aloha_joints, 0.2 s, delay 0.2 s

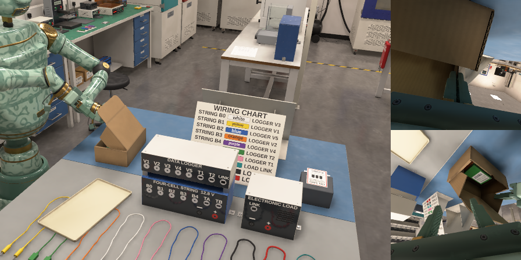R joints 116 53 -116 135 69 -64 66, 463 -146 237, 59 29 -76, -67 70 -26, 57. L joints 58 30 -98 112 6 -105 136, 507 94 104, 97 1 -25, -2 100 -4, 2. Torso joints 352. Base. Camera 1114 -1379 893, -16 87 -46, 98 21 5
[1.008, 0.515, -1.718, 1.951, 0.097, -1.837, 2.371, 0.02, 2.026, 0.917, -2.027, 2.355, 1.197, -1.116, 1.147, 0.52, 0.352, 0.000, 0.000, 0.000]

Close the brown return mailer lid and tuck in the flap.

[1.009, 0.514, -1.716, 1.951, 0.106, -1.838, 2.363, 0.00, 2.147, 0.723, -2.025, 2.111, 1.702, -1.096, 0.672, 0.60, 0.351, 0.000, 0.000, 0.000]
